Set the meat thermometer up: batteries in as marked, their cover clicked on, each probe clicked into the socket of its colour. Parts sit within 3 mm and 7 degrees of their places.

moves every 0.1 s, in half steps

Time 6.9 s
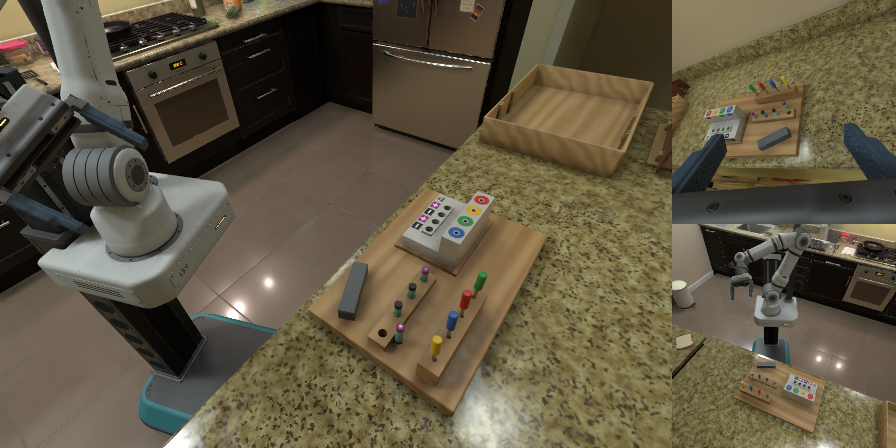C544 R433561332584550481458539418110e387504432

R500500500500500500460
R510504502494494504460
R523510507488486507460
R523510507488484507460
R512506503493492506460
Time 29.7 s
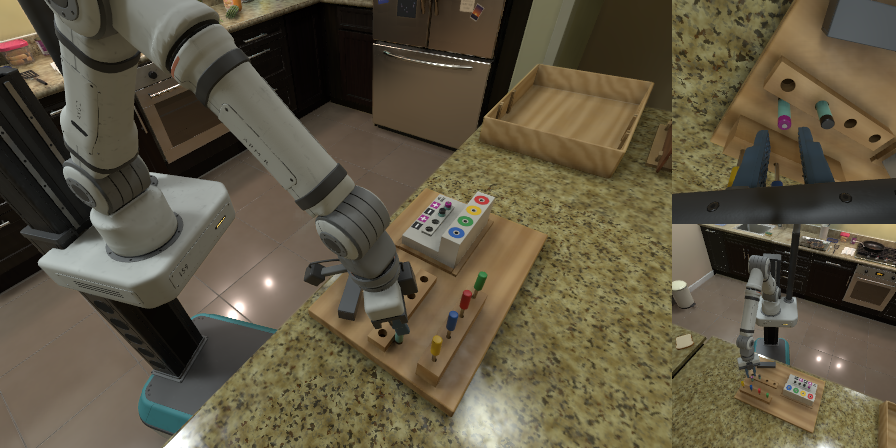C544 R519630325531595500499500600026e439514358

R502530501
R502532501
R499524502
hold
R498502499
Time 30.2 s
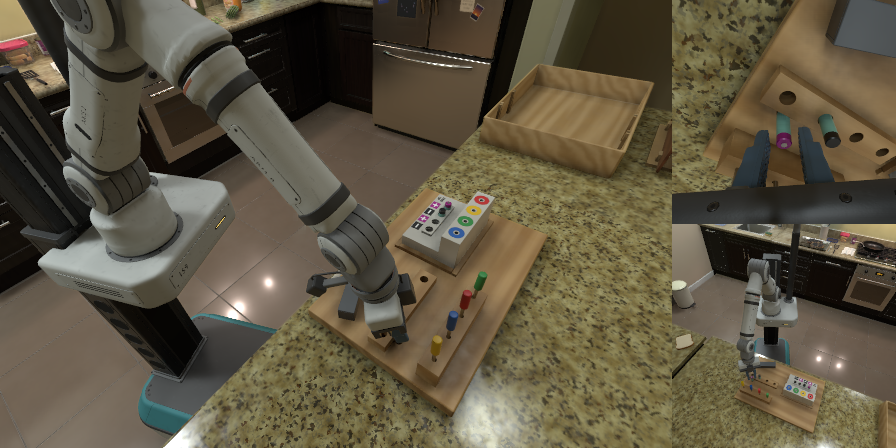C544 R520636325531595501499499600026e442517356

R500500500
R500500500500500500474
hold
hold
hold
hold
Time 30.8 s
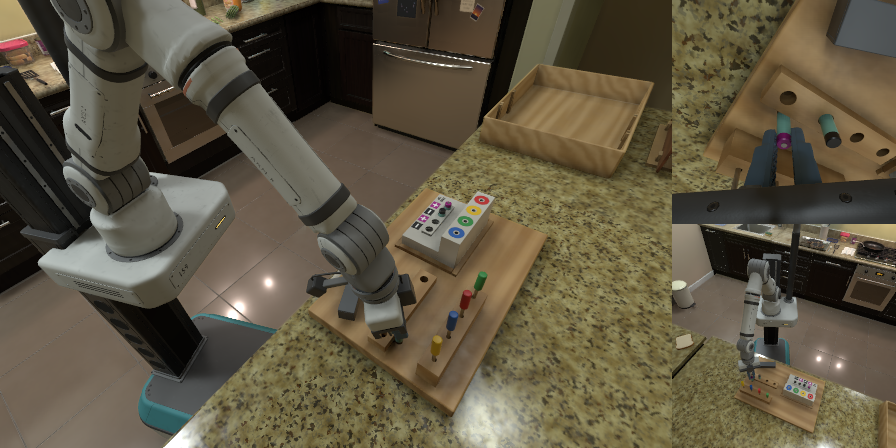C544 R520636325531595501499499600012e442517356

hold
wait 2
R500484500
R500464500
R500440500500498500500
R504428506500494500500
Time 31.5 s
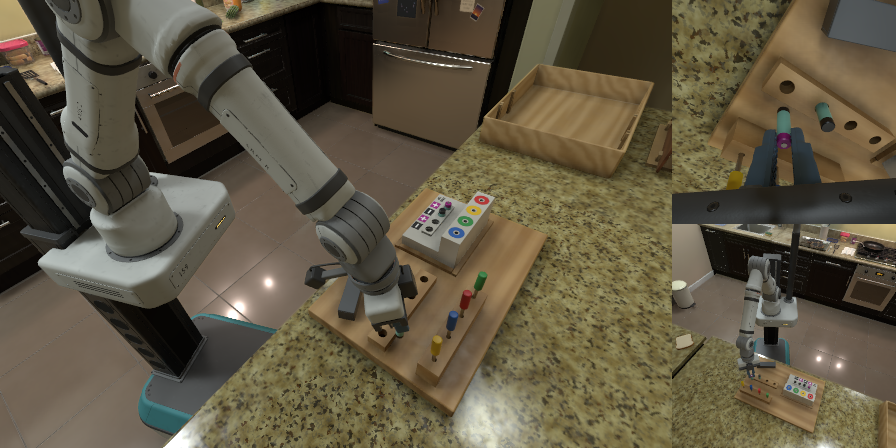C544 R520629325531595501499499600012e439514358

R515434534500492500500
R526454567500490500500
R535476590500488500500
R538492598500486500500
R539500600500486500500
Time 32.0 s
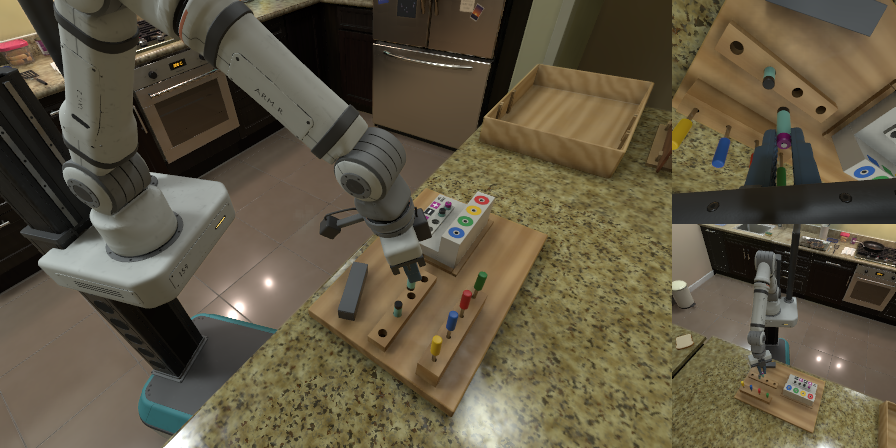C544 R526618343530595504489500599012e437510367

R541500601500488500500
R539500600503488499500
R539500600503488499500
R542500597501488498500
R545502597500488500500
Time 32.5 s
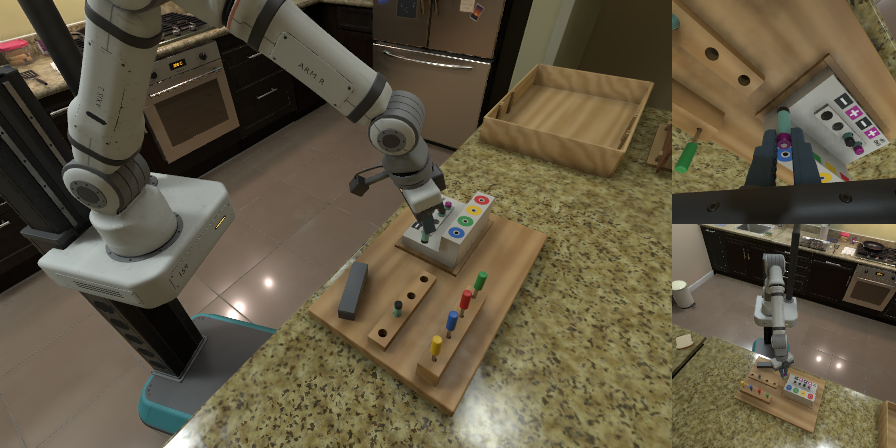C544 R537619370530595507478500597012e443512378

R545508592500488500500
R540512583502488501500
R530518558
R518522533501498498500
R507514514
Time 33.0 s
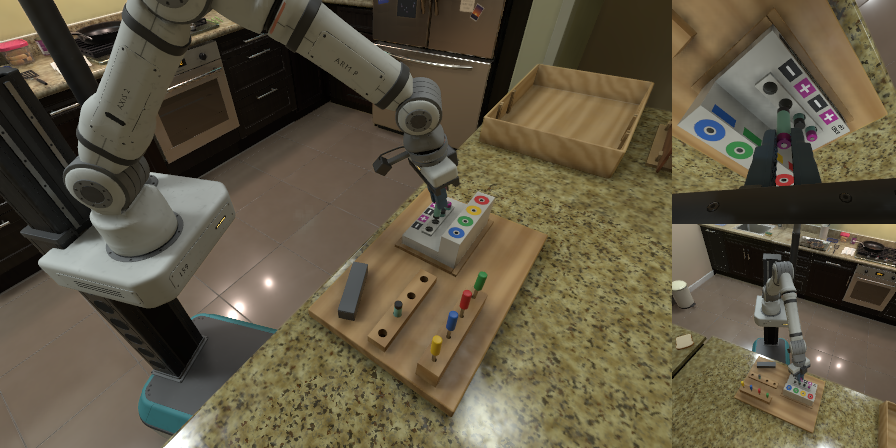C544 R547623389529595510470499595012e451518385

hold
hold
hold
R501500498
hold
R500504500
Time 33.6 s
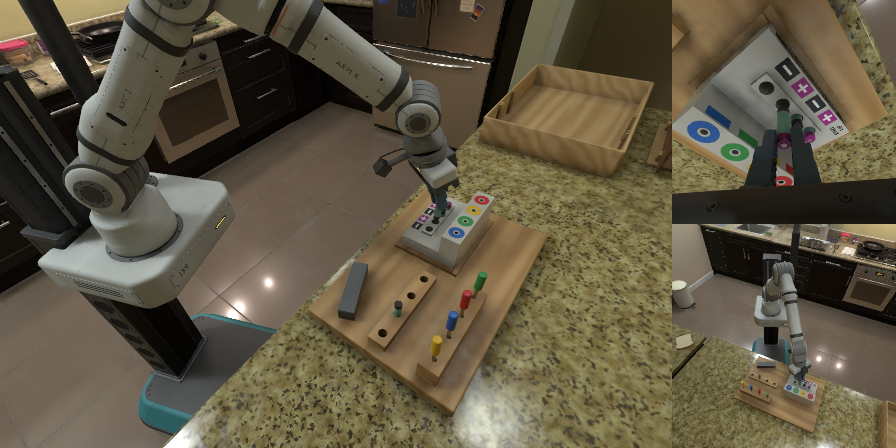C544 R547623389529595510470499595012e451518385

R498510499498500499500
R498520499496500498500
R498526499
R500530500
R500534500
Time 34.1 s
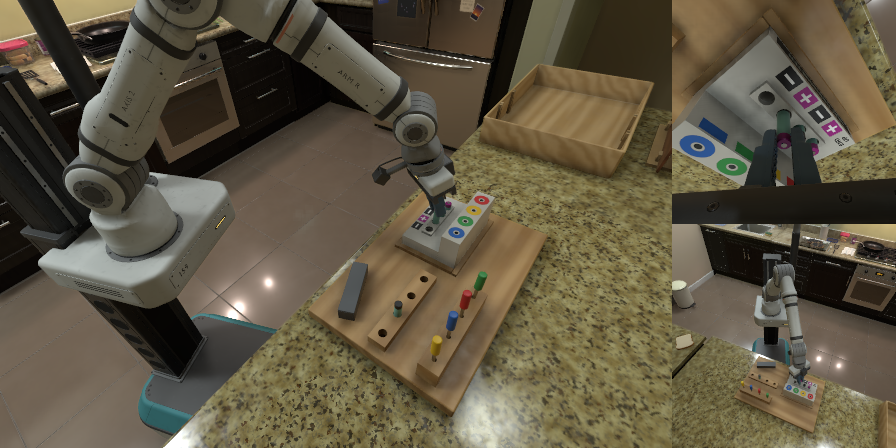C544 R547629389530595508470501595012e453520385

R500532500
R500524500
R498516499
hold
hold
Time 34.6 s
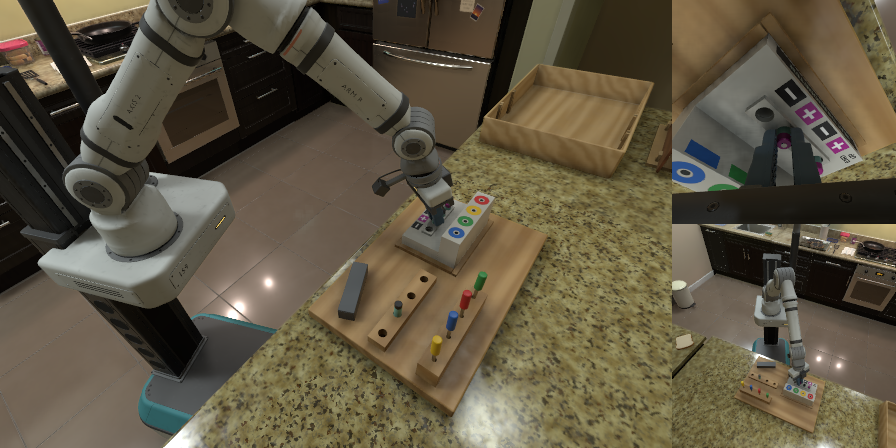C544 R547635389530595508470501595012e456522385

R500502500499500502510
R500502500499500502505
hold
hold
hold
hold
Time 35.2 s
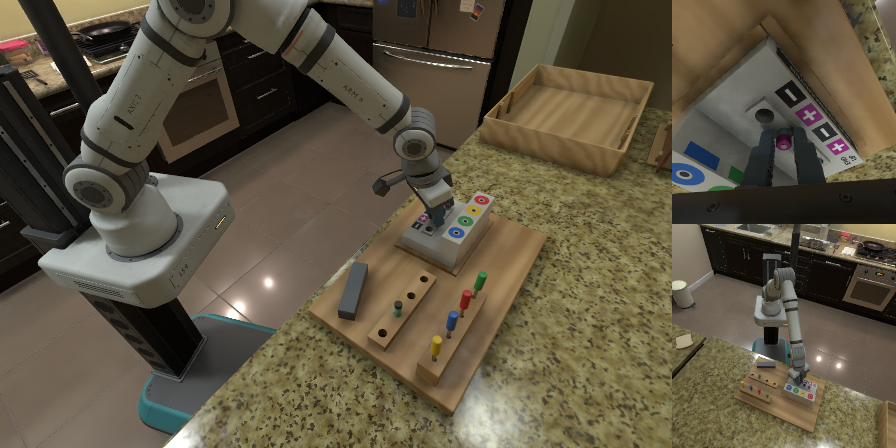C544 R547635389529595508470501595017e456523385

R500478500
R498456495500502500500
R485446471500506500500
R472452442500510500509
R459472419502510501500
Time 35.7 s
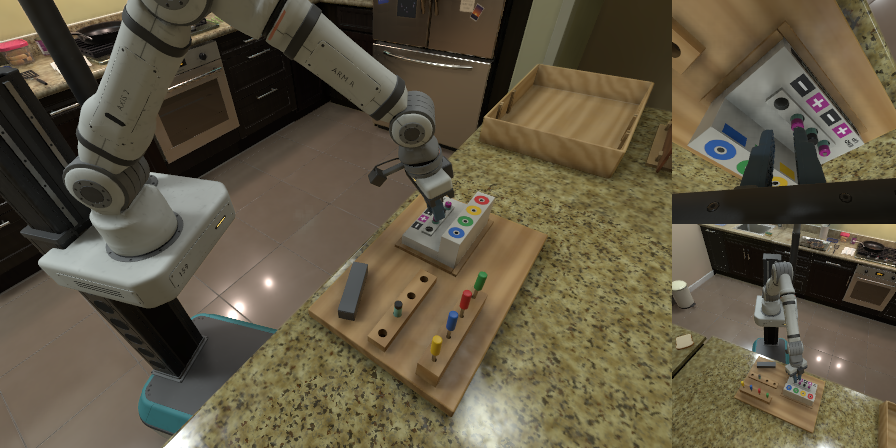C544 R544625383530595507474501597017e450517383

R451494406502510501500
R450506401500512500500
R450506401499512502500
R451504404499510502500
R451506404500510500500
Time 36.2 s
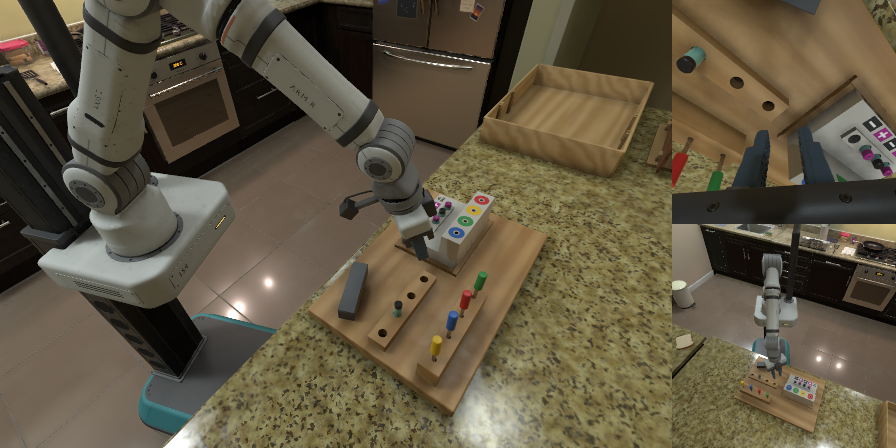C544 R530625357530595505484500599026e442513372

R451508404500512500500
R455510412499512502500
R466516435499508502500
R480520462
R491514482500502500500
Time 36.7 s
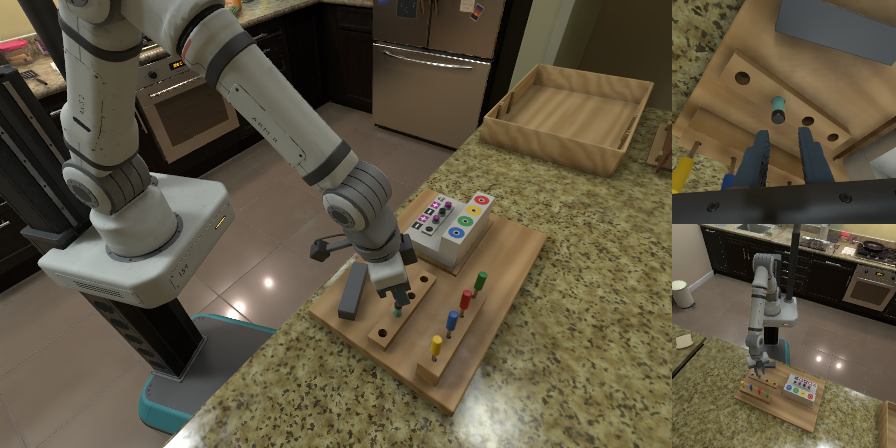C544 R521629337530595503492500600026e439512363

hold
R500500500
hold
R500502500
R499516502
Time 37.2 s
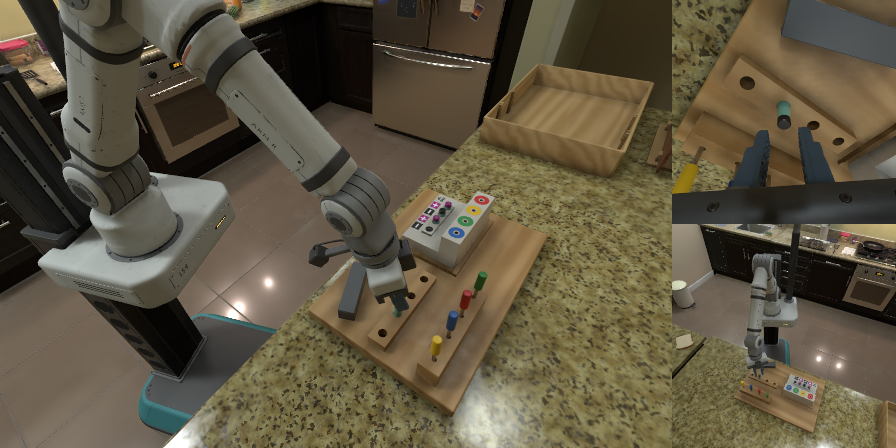C544 R520630336530595503492500600026e439513363

R499530502
R500532500
R500524500
hold
hold
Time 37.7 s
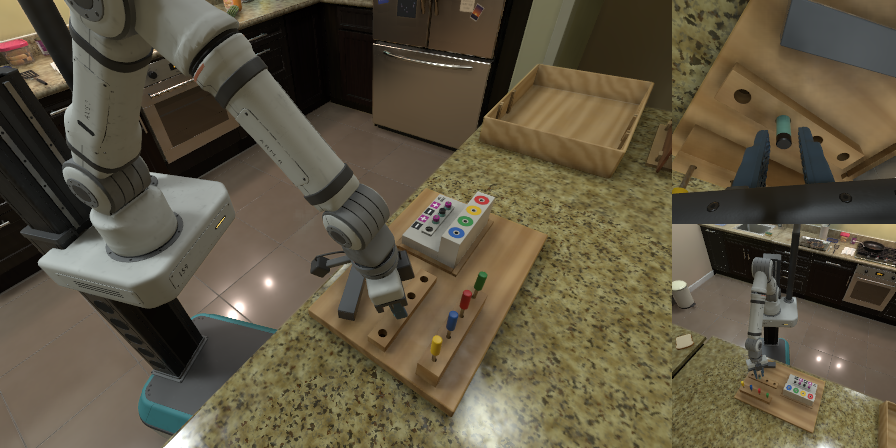C544 R520636336530595503492500600026e442515361

R500500500
R500500500500500500474
hold
hold
hold
hold
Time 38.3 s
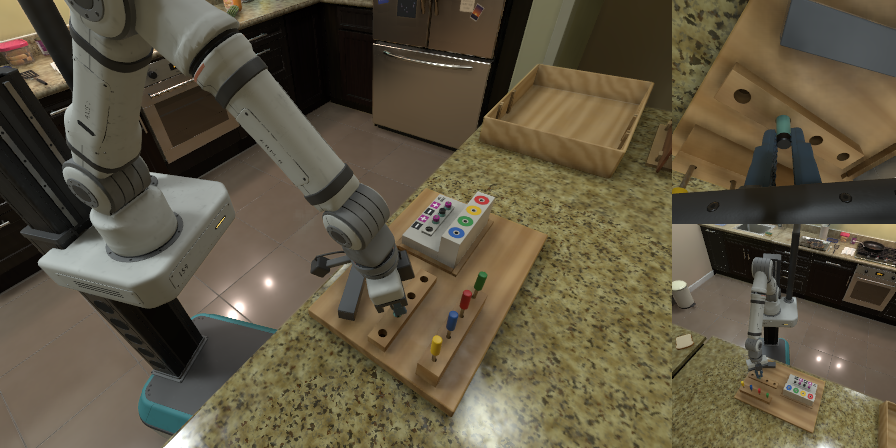C544 R520636336530595503492500600012e442515361

hold
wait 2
R498484499
R498466499
R500446500
R502436505500496500500
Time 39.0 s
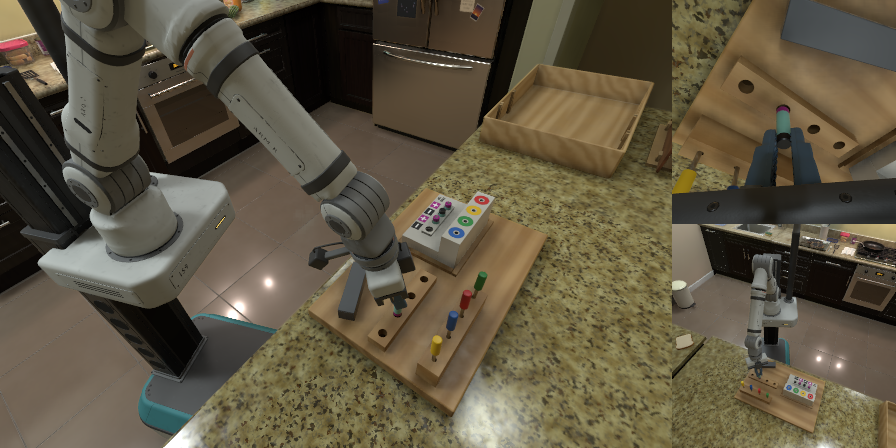C544 R520630336530595502492500600012e439512363

R514436527500492500500
R528446553500490500500
R539468576502488501500
R543490587502488501500
R544500589500488500500
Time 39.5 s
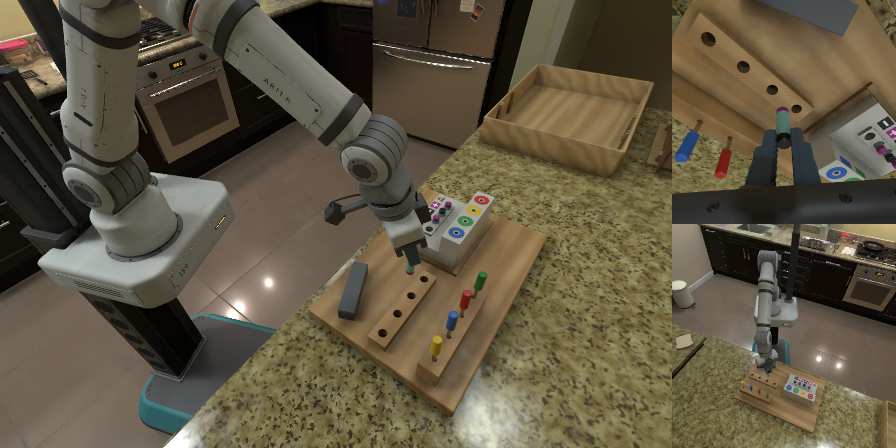C544 R528618351529596506483499599012e438510370

R543502591500488500500
R542502593501488498500
R543502591501490498500
R539506587500490500500
R533510580502490501500
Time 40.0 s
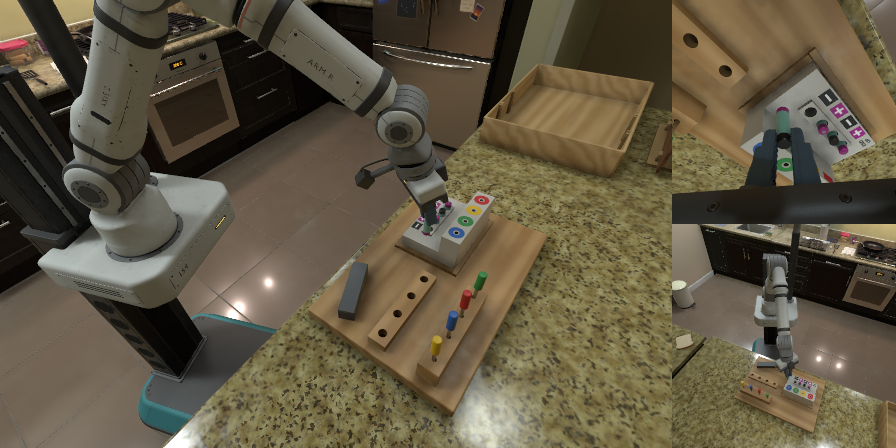C544 R539619376528596508473500596012e445513380

R523518555503494499500
R513522528501496498500
R504516511
hold
R498500499
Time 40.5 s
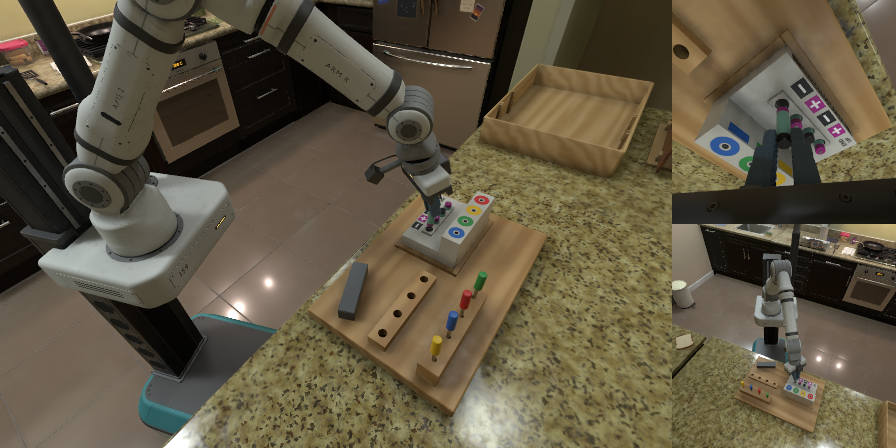C544 R542623384528595510469499595012e449516383

hold
hold
hold
R500506500
R500514500
R500524500
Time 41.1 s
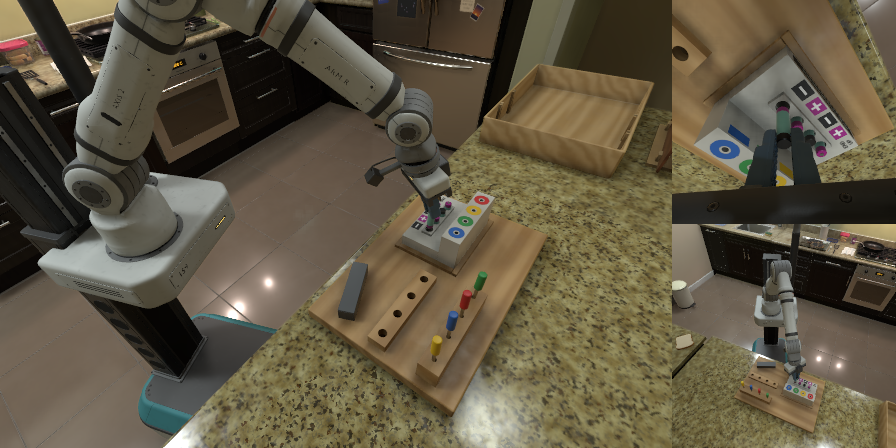C544 R542625384529595510469499595012e449517383

R500528500
R500532500
R500534500
R498528499
R498520499
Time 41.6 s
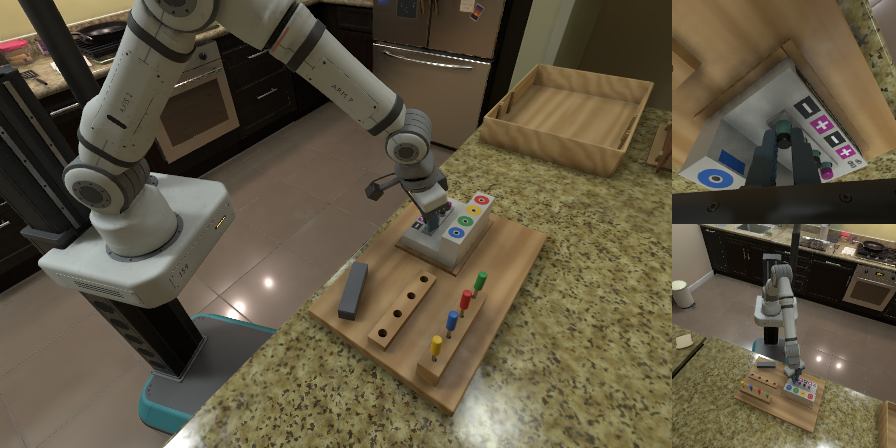C544 R542633384528595510469499595012e453520382

R500512500
R500504500
hold
hold
R500502500500500500510
R500502500500500500505
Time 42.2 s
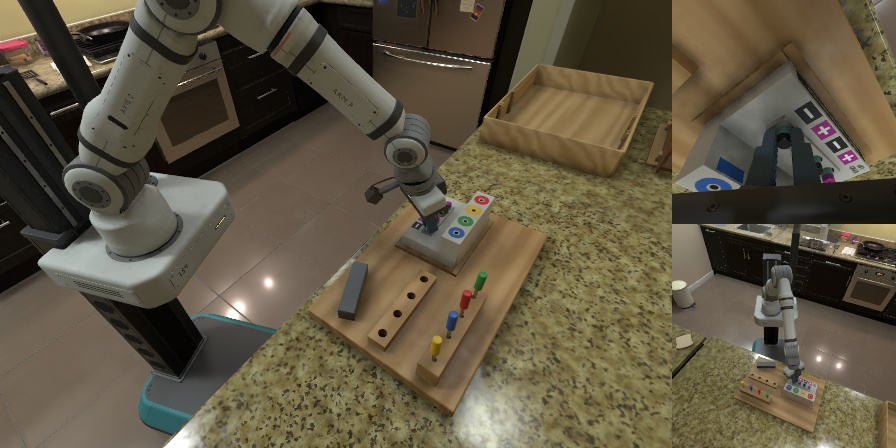C544 R542635384529595510469499595015e454520382

hold
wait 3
R500498500
hold
hold
hold
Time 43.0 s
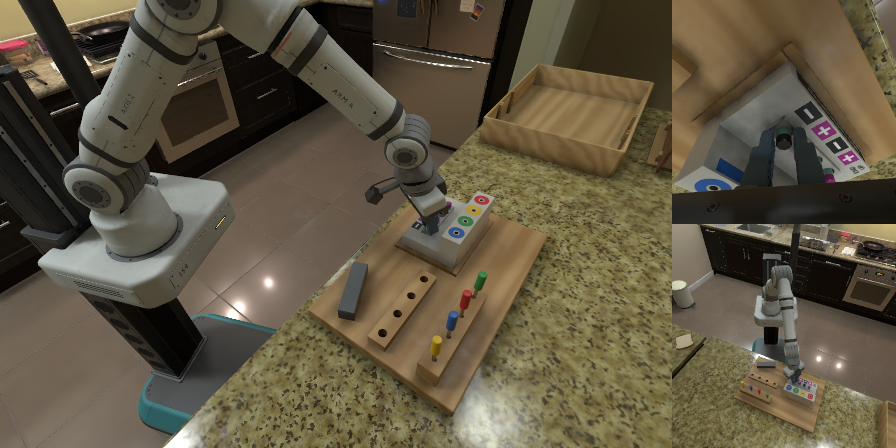C544 R542635384529595510469499595017e454521382

R498478499500496500500
R493460497500492500500
R474462481499480502500
R453478464499468502529
R444494456499462502500
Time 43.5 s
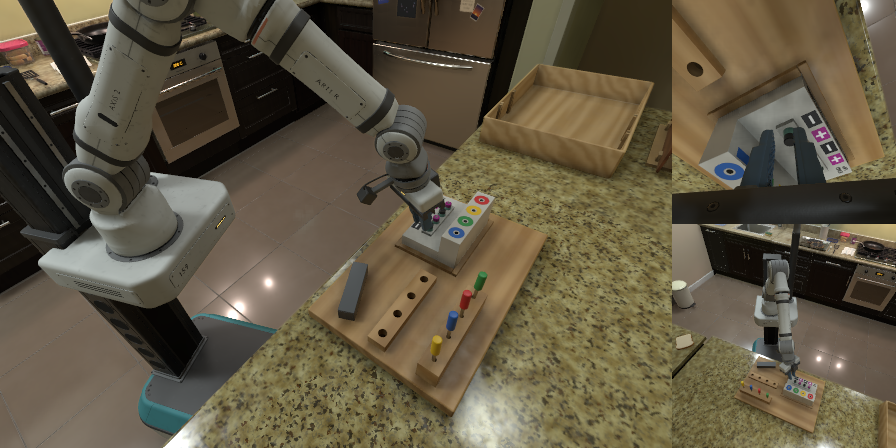C544 R536628378526596514453500588018e448516380

R441502457499462502500
R441508457498462504500
R440508454499462502500
R440508454499462502500
R439506456499462502500
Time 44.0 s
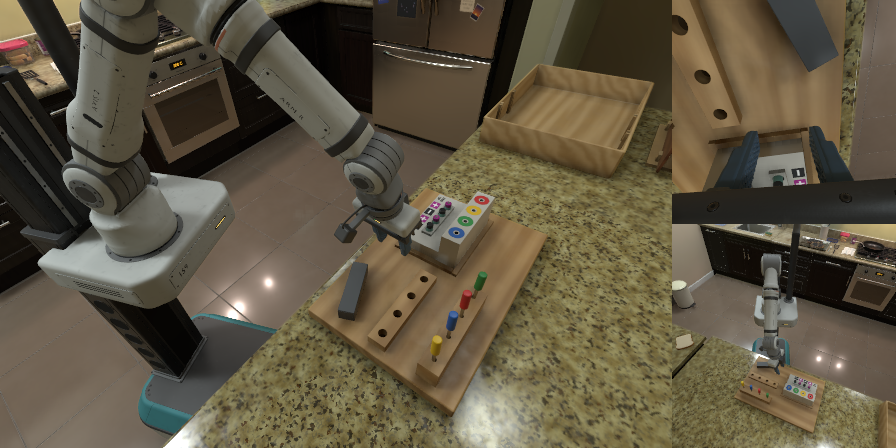C544 R519630366518596522425499566046e442512372

R439506456498462504500
R440508454496462503500
R440510454497462501500
R443512457497462501500
R453516464499468502500
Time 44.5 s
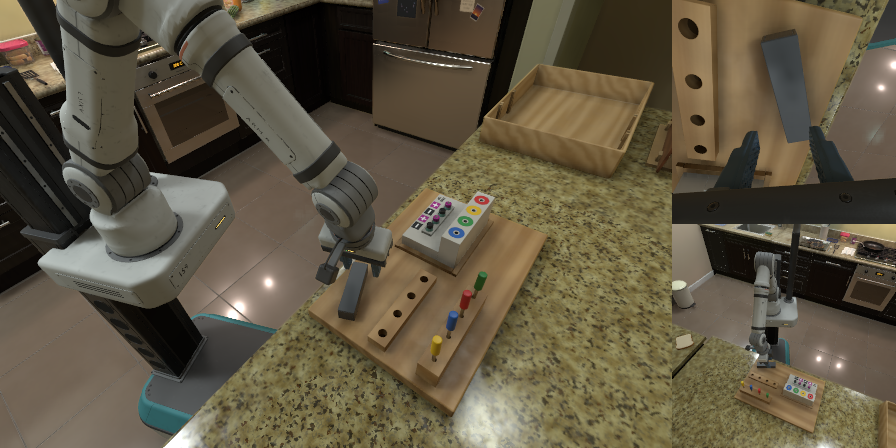C544 R504632354509596525407499536046e438511365

R468518474499476502500
R484512486499486502500
R495504497
hold
R500500500
R500502500
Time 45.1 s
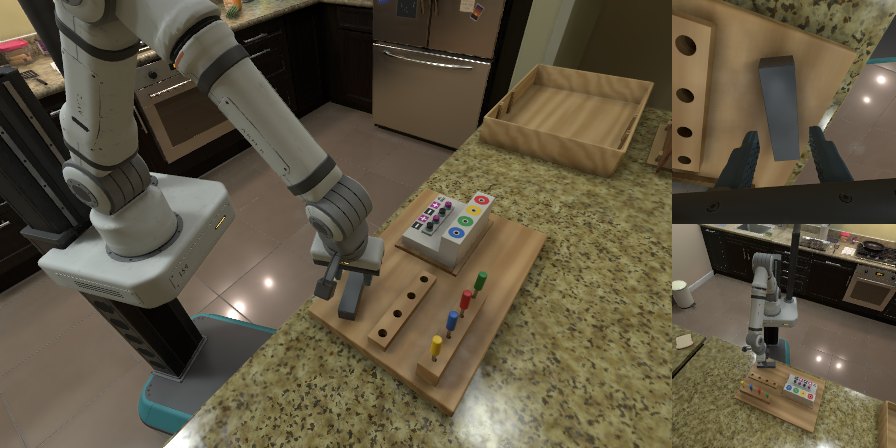C544 R500634352506597525404498528046e438512363

R500514500
R500526500
R501534498
R499532497
R498526499
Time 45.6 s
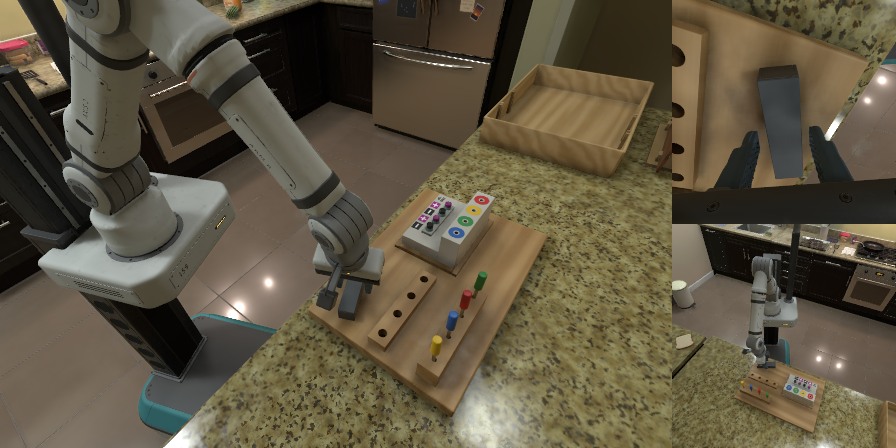C544 R501641352506597525404498528046e442515361

R499518502
hold
R500502500
hold
R500500500501500498477
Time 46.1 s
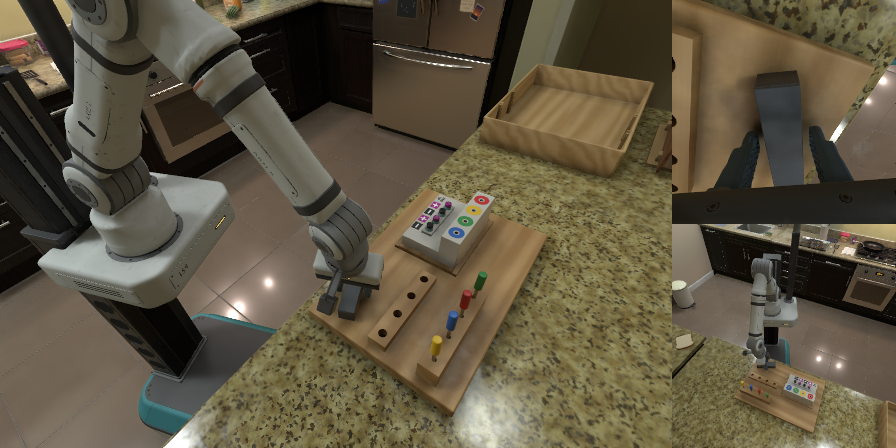C544 R501644352506597525404498528046e443516361

hold
hold
hold
hold
hold
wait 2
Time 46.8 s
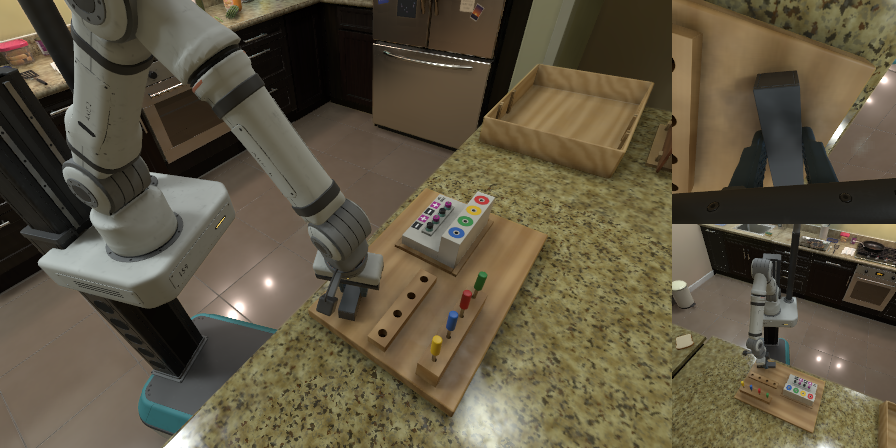C544 R501644352506596526404499528030e443516361

R498478499
R500454500500502500500
R507430508500508500500
R520418518500514500500
R545434537499516502500
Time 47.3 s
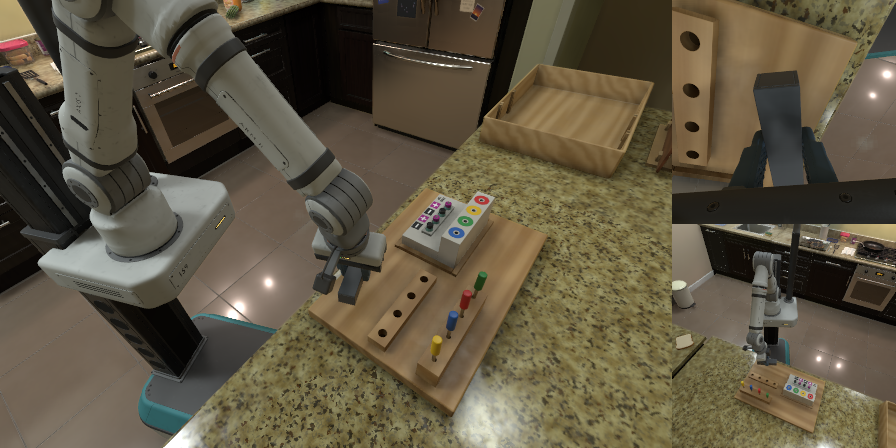C544 R502630353508597525406499533030e436510365

R568460557500516500500
R581484567500518500500
R583494568500518500500
R582498570501518498500
R582500570501518498500
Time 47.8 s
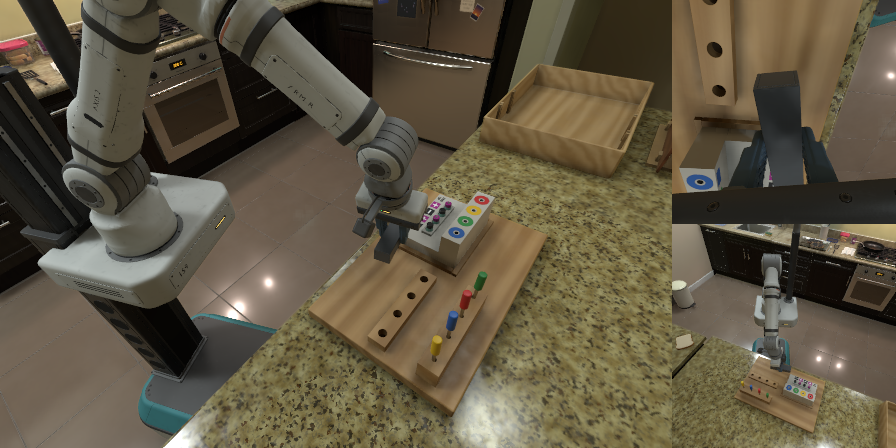C544 R523625370511597523412499548030e444513373

R582500570501518498500
R583500568501518498500
R579500566500516500500
R571504560500514500500
R554510545501510498500
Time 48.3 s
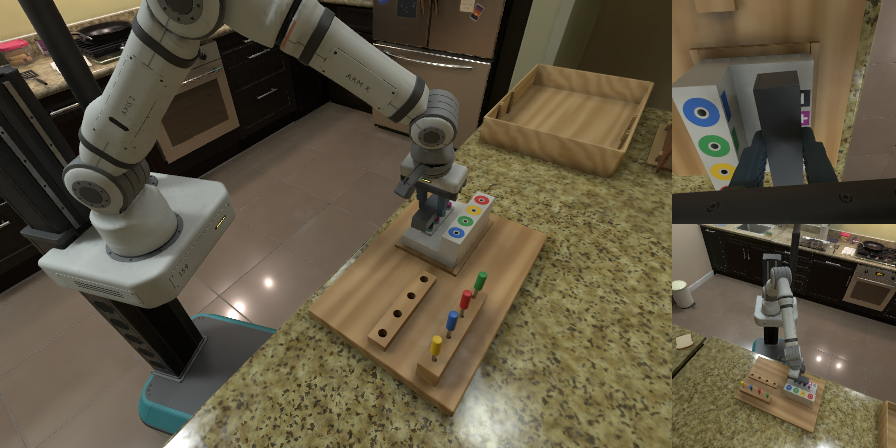C544 R544625389514597520421499561030e456523382

R533514529501506498500
R515510511
hold
hold
hold
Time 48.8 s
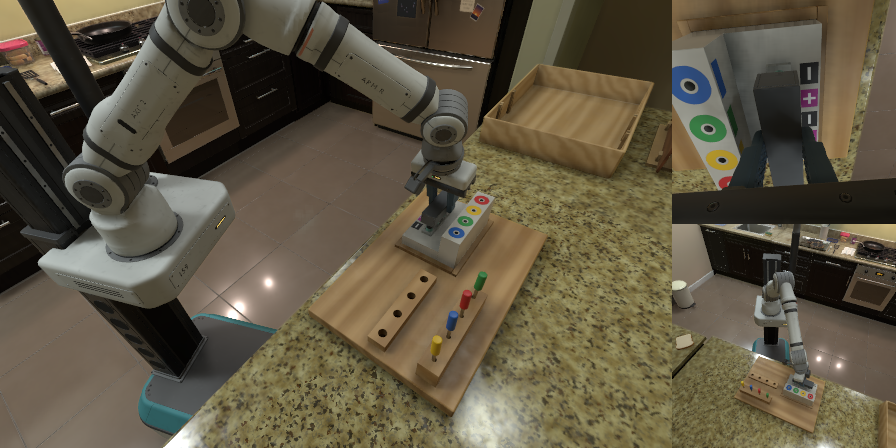C544 R549627392515597520423499563030e459526383

R499508502
R500516500501500498500
R500522500
R498524499
R498522499
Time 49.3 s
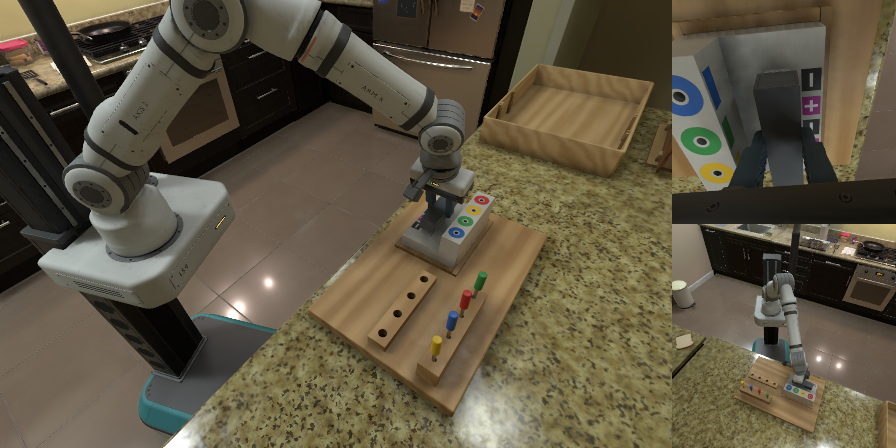C544 R549632392516596521423499563030e460527383

R500520500
R500518500
R500520500
R498522499
R498530499
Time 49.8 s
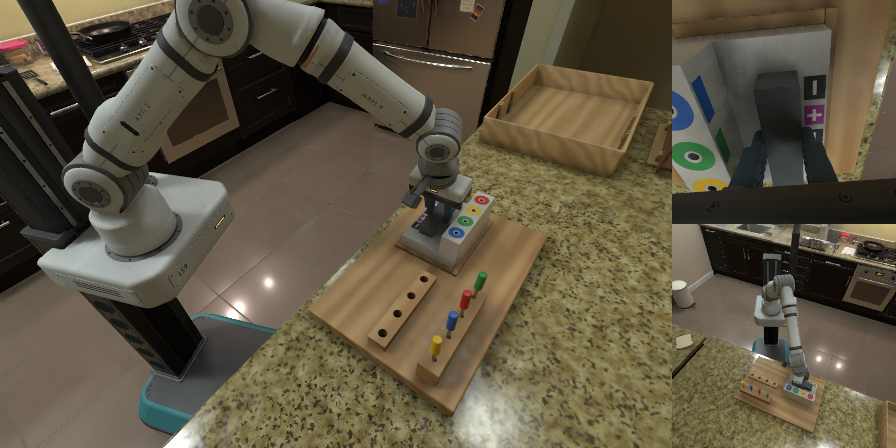C544 R549635392517596520423500563030e462529383

R498538499499500502500
R500542500
hold
R500544500
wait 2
R500522500
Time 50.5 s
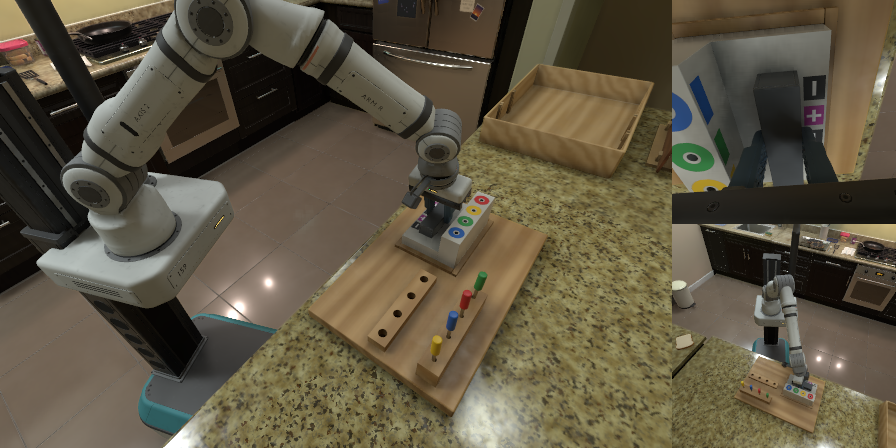C544 R549635392517596520423500563030e462529383

R500506500499500502510
R498502499499500502509
hold
R500498500
hold
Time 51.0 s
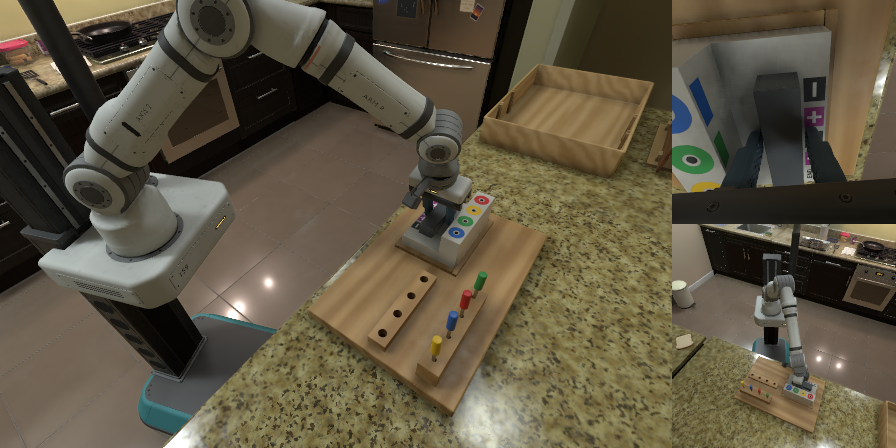C544 R549635392516597520423500563039e462529383

hold
hold
R500476500
R500454500500502500500
R500436496501514498500
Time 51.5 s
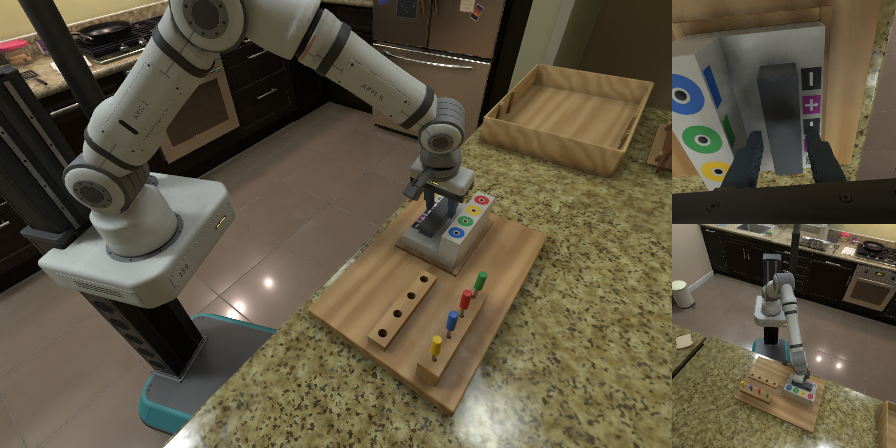C544 R549629392517597520424500565039e460527383

R499432488501528498489
R498438471503534499500
R498450453503536499500
R500470436501538498500
R498488428502538496500
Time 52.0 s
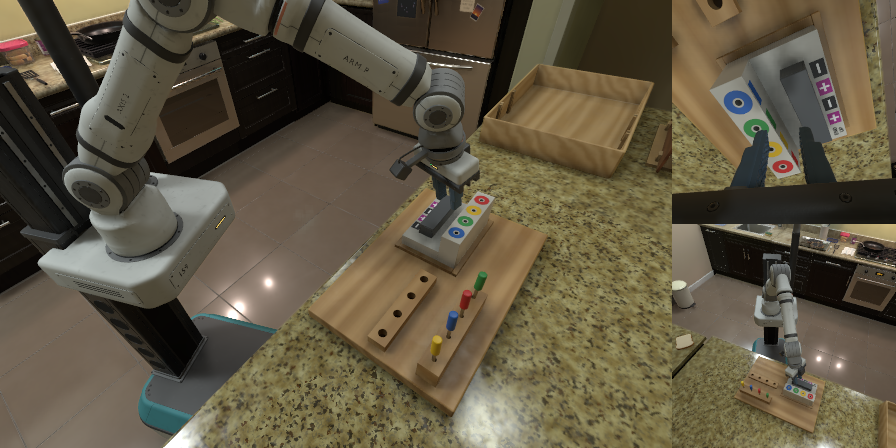C544 R549616381524596514449500586028e452519381

R496498425502538496500
R497498423501538498500
R497498423499538497500
R497500423499538497500
R497500423499538497500
